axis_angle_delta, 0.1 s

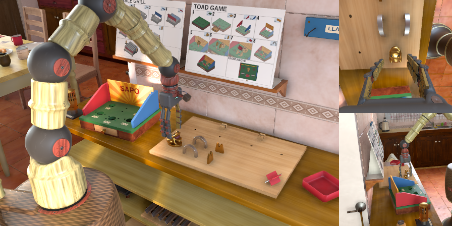R 536 -219 86, 0 0 -100, -94 33 0, 75. Base. Camera -697 -598 829, 85 27 -46, 27 -96 -6

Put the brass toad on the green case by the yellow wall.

position: 0.0 0.0 -2.6; rotation: -0.21 -0.98 0.03 0.1
base: 0.0 0.0 0.0
